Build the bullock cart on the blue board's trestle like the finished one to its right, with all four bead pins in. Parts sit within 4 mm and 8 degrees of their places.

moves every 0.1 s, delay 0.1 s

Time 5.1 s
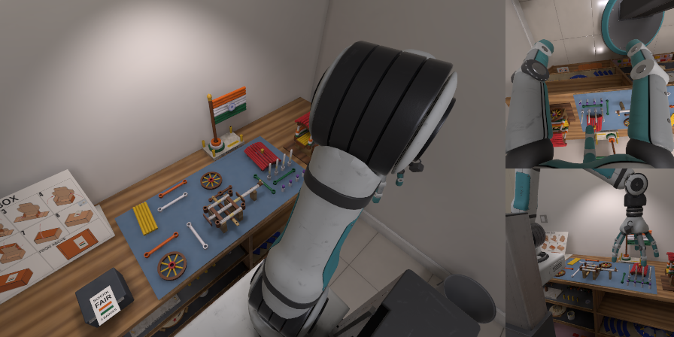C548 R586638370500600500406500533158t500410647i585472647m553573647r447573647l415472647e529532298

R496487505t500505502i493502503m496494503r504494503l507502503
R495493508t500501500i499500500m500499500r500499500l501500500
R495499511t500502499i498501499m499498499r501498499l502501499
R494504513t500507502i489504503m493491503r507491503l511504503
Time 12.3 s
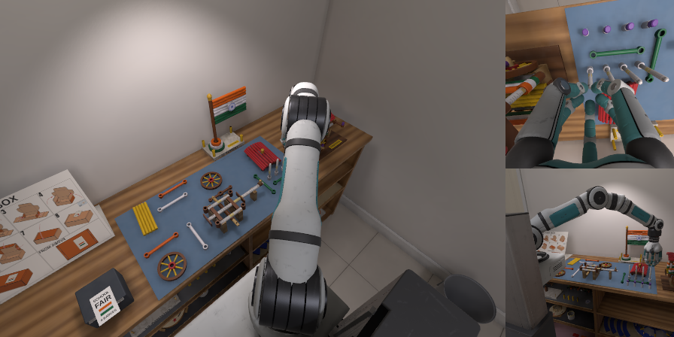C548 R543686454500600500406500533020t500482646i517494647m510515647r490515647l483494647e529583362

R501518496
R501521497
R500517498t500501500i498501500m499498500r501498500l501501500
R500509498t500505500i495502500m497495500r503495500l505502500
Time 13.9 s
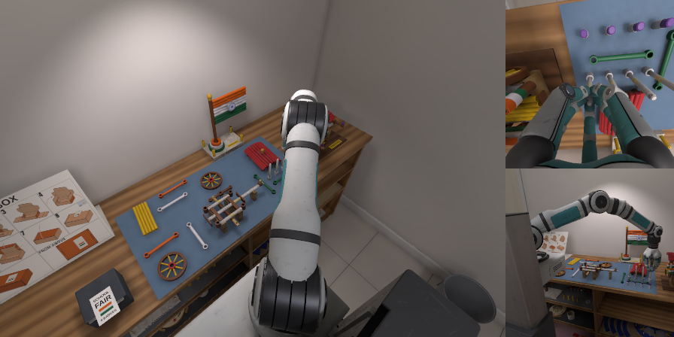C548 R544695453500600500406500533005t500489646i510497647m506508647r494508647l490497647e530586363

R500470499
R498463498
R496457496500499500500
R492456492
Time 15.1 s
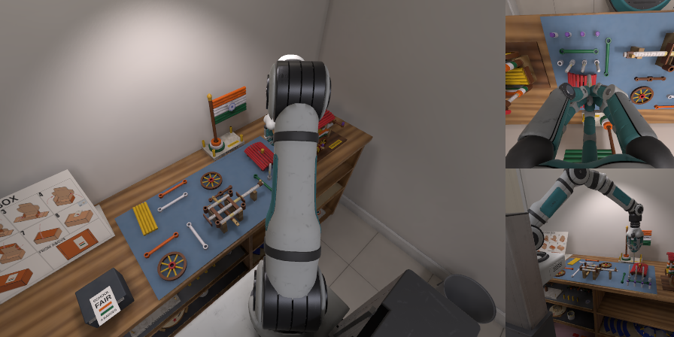C548 R520664433501600500403500523005t500489646i510497647m506508647r494508647l490497646e518555343

R460498465500496500500
R460498465499495500500
R460499466499495501500
R460499466500495501500
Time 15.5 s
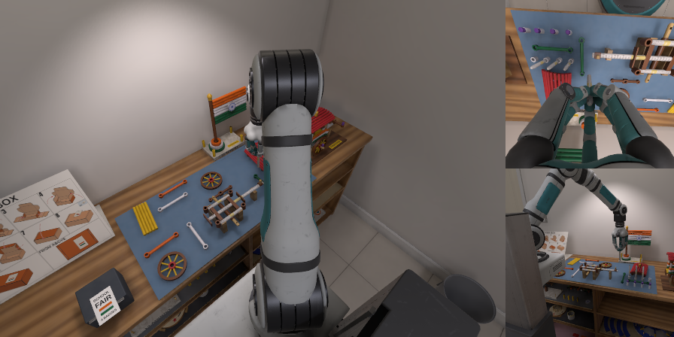C548 R502664418500600500401500516005t500489646i510497647m506508647r494508647l490497646e512546333

R460499466500495500500
R463499468500496500500
R469500473500497501500
R477505479499497501500
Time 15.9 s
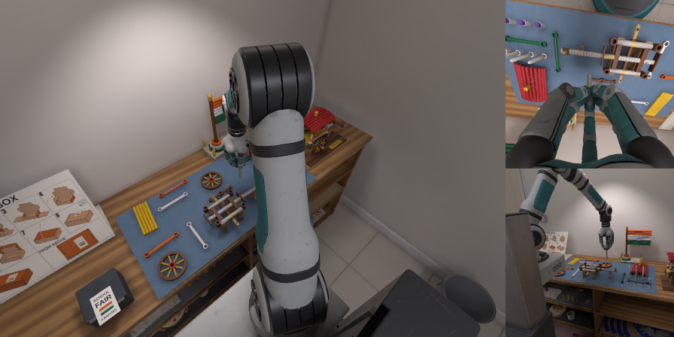C548 R485664404501600501400500509005t500489646i510497647m506508647r494508647l490497646e506541324

R485513486
R491517492500499500500
R497518496
R500513498
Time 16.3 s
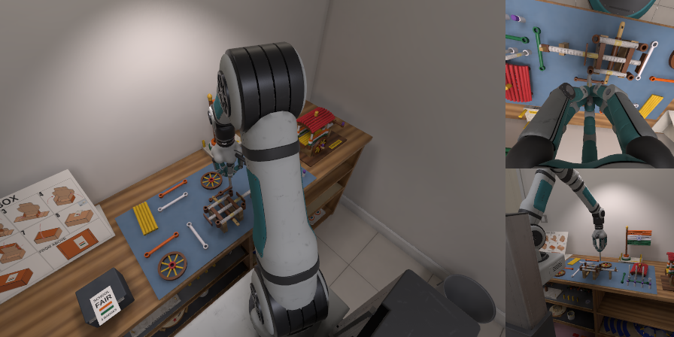C548 R477670397500600500400500506005t500489646i510497647m506508647r494508647l490497646e503542324

hold
hold
R501499500
hold
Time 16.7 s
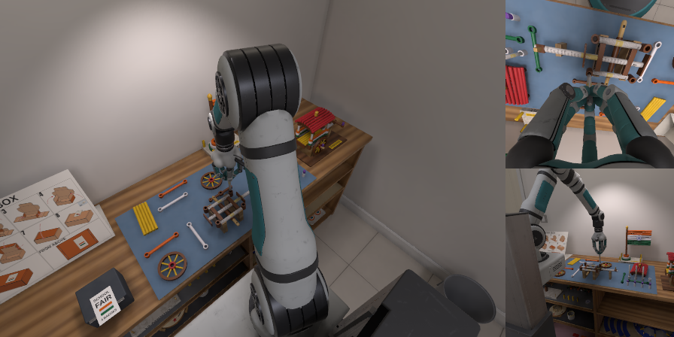C548 R477673397500600500400500506005t500489646i510497647m506508647r494508647l490497646e502542324

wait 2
R501499499
hold
R502499500
R502500500t500509495r509489492l513504492
hold
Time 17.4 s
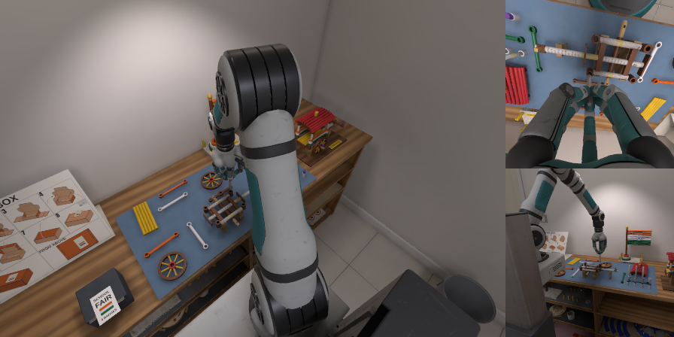C548 R477673397500600500400500506005t500489646i510497647m506508647r494508647l490497646e502543325

hold
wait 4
R500500500499500501500
R499501500498500502500
R500502500498500501500
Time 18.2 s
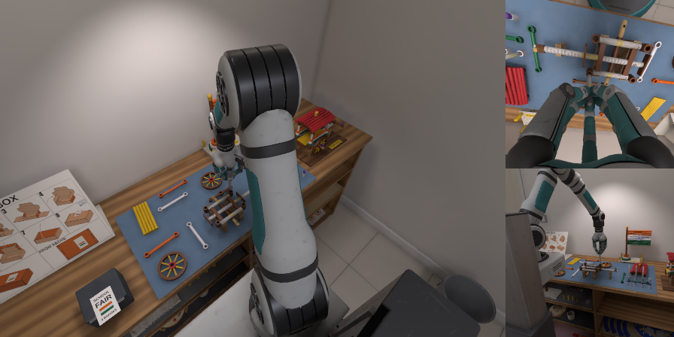C548 R477673397499600499400499506005t500489646i510497647m506508647r494508647l490497646e502543325

R501503500
R501504500
R501505499
R501505499
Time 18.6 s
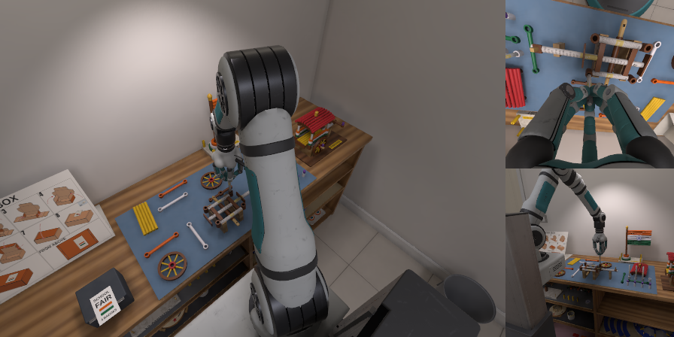C548 R477675397499600498400499506005t500489646i510497647m506508647r494508647l490497646e502544327

R501505499
hold
hold
hold
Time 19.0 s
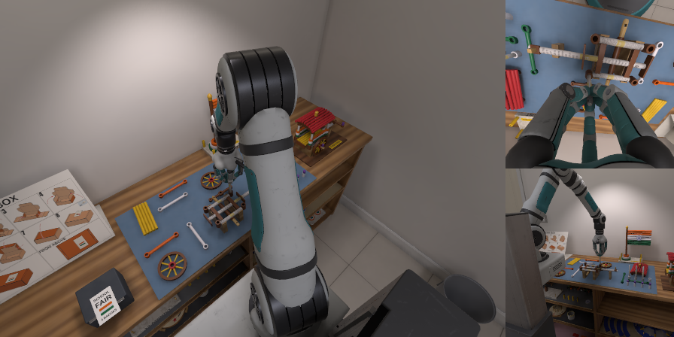C548 R477677397499600498400499506005t500489646i510497647m506508647r494508647l490497646e502545328

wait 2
R500505499
R500509499t500507496i489503493m493491493r507492494l510503494
R501507499t500502499i496501498m498497498r503497498l503501498
R501503499t500499500i501500500m500501500r500501500l499500500
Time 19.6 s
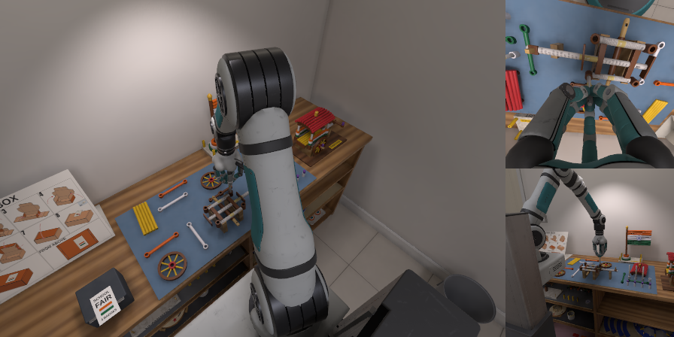C548 R477679397499600498400499506005t500489646i510497647m506508647r494508647l490497646e501546329

R501501499
Rt500499500i501500500m500500499r500500499
R501500500m500500499r499500499l499500499
Rt500497499i503499499m502502499r498502499l497499499
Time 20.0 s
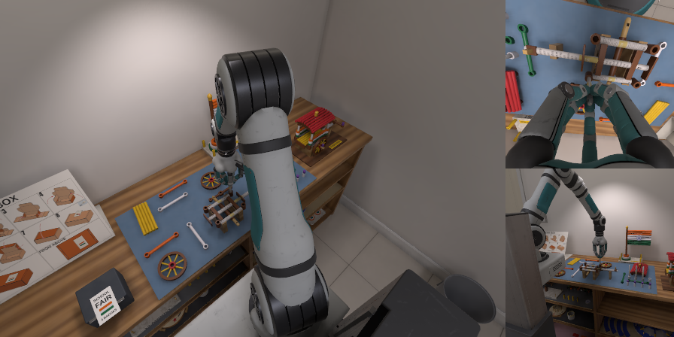C548 R477680397499600498400499506009t500487647i512496647m507510647r493510647l488496647e501546330

Rt500494500i506498500m504506500r496505500l495498500
Rt500495500m503505500r497504500
Ri503499500m502503500
R500497499
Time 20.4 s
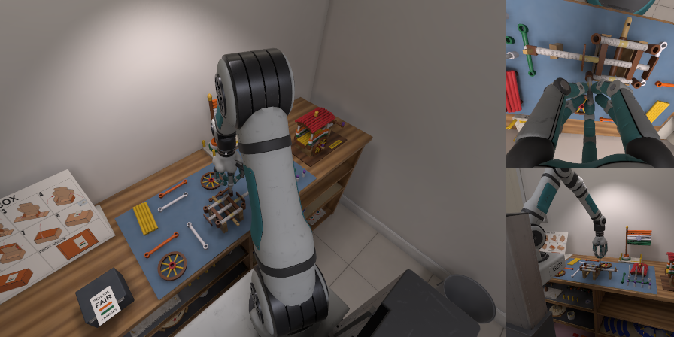C548 R477680397499600498400499506020t500482646i517495647m510515647r489514647l483495647e501546330

R500489499
R501481499
R503475501
R506475504500501500500
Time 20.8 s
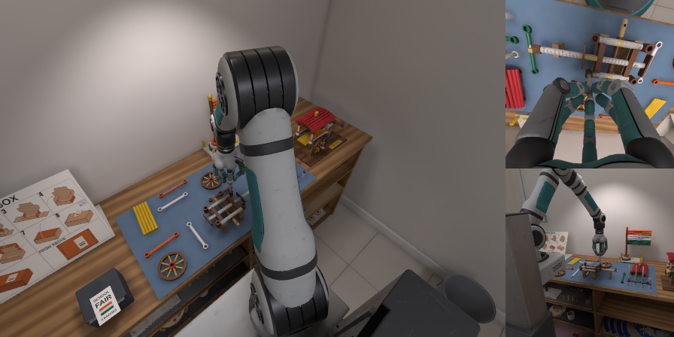C548 R477673397499600498400499506020t500482646i517495647m510515646r489514647l483494647e503543326

R513483509500502500500
R520492515500502500500
R528500523500503500500
R536505528500504500500
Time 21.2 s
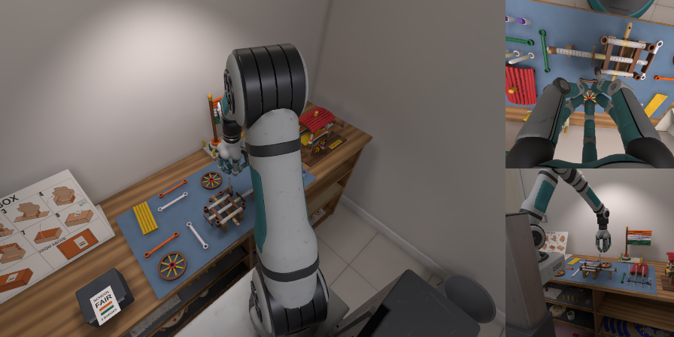C548 R484669403499600498400499509020t500482646i517495647m510515646r489514647l483494647e505543326

R540506531501505500500
R541506532501505499500
R541506532500505499500
R540506532501506499500
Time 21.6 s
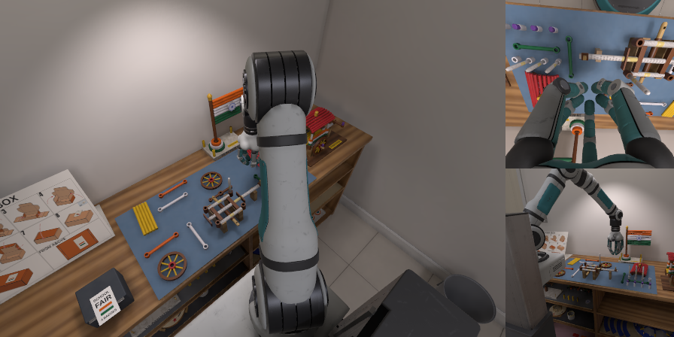C548 R501672417499600498401499516020t500482646i517495647m510515646r489514647l483494647e510548335

R540506532501506499500
R541506532501505500500
R541506532501505500500
R539506531501505499500
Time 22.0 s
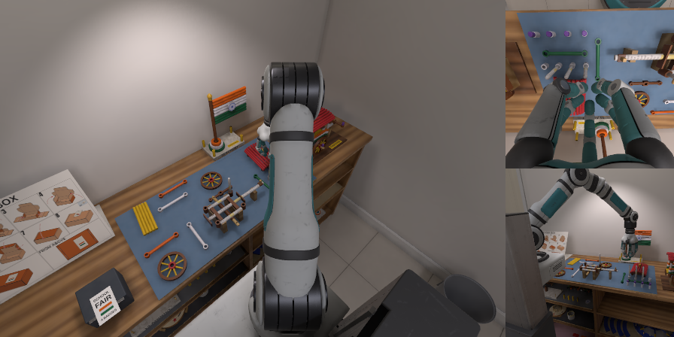C548 R521675434499600499403499526020t500482646i517495647m510515646r489514647l483494647e519559347

R535506528501504499500
R530507523501504499500
R521512516501503500500
R513518509501502500500
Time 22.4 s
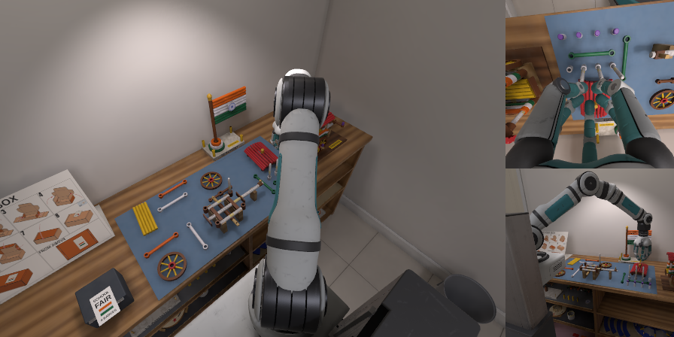C548 R533678444500600499405500531020t500482646i517495647m510515646r489514647l483494647e523568353

R506519504
R501516500
R500508499
hold
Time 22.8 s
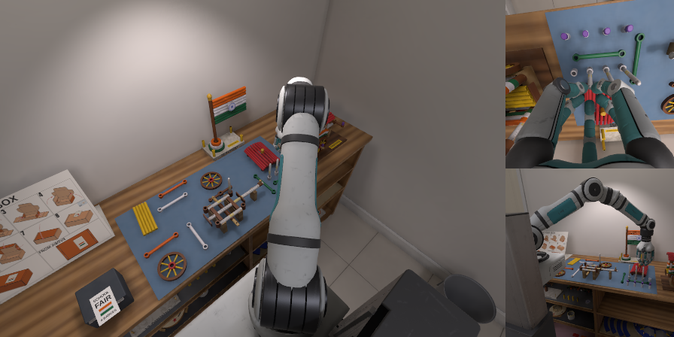C548 R535686446500600500405500532020t500482646i517495647m510515646r489514647l483494647e525574357

hold
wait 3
R498498499
hold
hold
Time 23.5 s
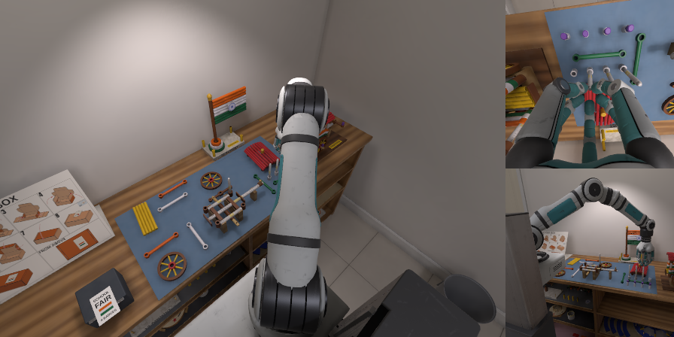C548 R535686446500600500405500532020t500482646i517495647m510515646r489514647l483494647e525574358

R500499498
hold
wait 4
R500508498
R500518498
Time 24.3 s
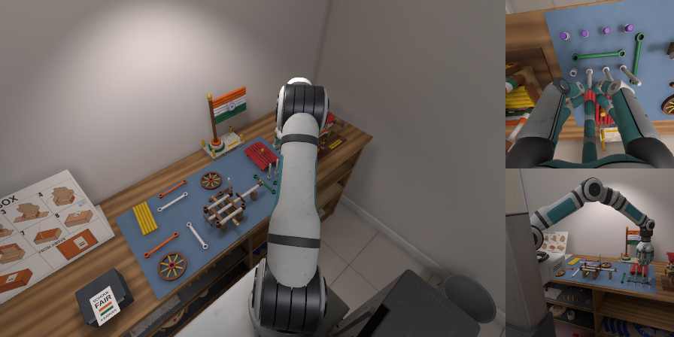C548 R535687446500600500405500532020t500482646i517495647m510515646r489514647l483494647e525574358

R500520499
R500516499t500501500i498500500m499499500r501499500l502501500
R500509498t500505500i495501500m498496500r503496500l505502500
R500503499
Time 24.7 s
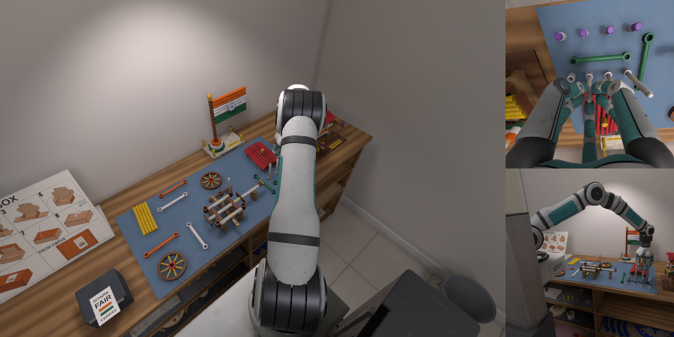C548 R535695446500600500405500532019t500482646i516495647m510514646r490514647l484495647e526578360

Rt500505500i495502500m497496500r503496500l505502500
R500500498t500505500i495502500m497496500r504496500l505502500
Rt500505500i495502500m497496500r503496500l506502500
Rt500505500m497495500r504495500l507502501
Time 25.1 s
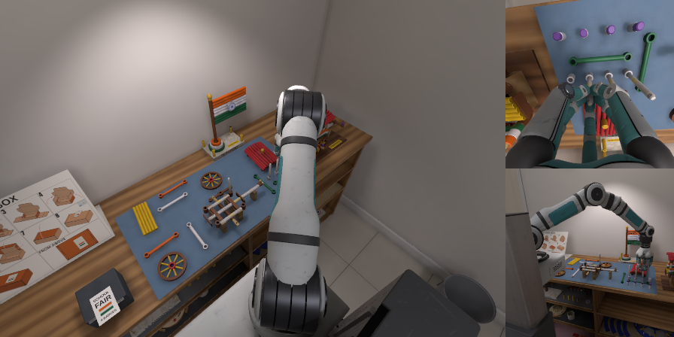C548 R535696446500600500405500532009t500488647i511496648m507510647r493510648l489497648e526579360

Rt500503498i495502497m497496497r503495497l505501497
R500500499t500506496i489503493m494492493r506491493l510503492
R500499499t500510493i484505489m491488490r509487489l515505488
R500490499
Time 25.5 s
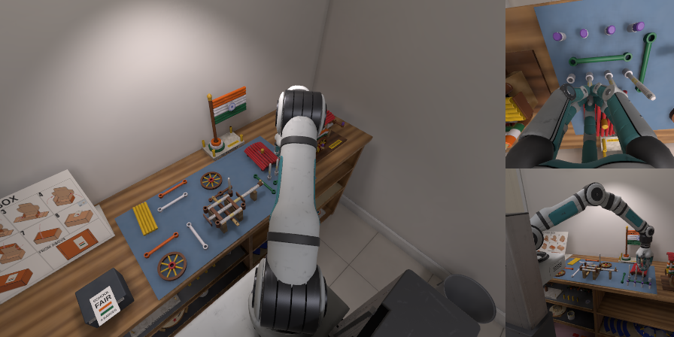C548 R535696446500600500405500532006t500490647i510497647m507509647r494509647l490497648e526579360

R500479498i486505491
R500471498
R499466499
R498460497
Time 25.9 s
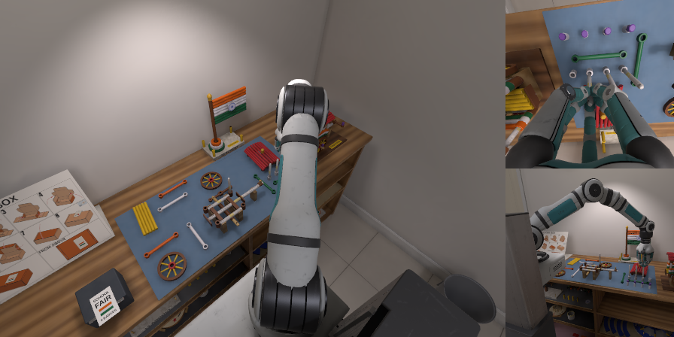C548 R535687446500600500405500532005t500490646i510497647m506509646r494509647l490497647e525575358

R496455493500499499500
R490458485500498499500
R484466477500497500500
R478478468500496500500
